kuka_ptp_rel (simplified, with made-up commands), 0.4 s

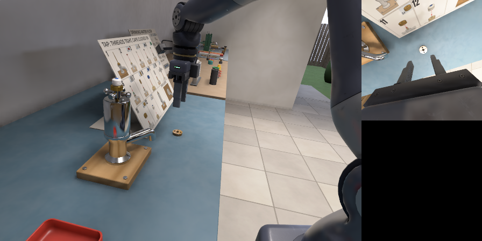R joints 62 38 73 0 69 -41, 295 -443 977, 0 1 -100, -36 -93 0, 48. Torso joints 488. Camera 353 172 1194, -10 -90 -42, -99 6 11

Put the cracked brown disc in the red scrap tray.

PTP_REL {A1 0.73, A2 6.48, A3 3.33, A4 0.10, A5 -9.59, A6 -2.51}
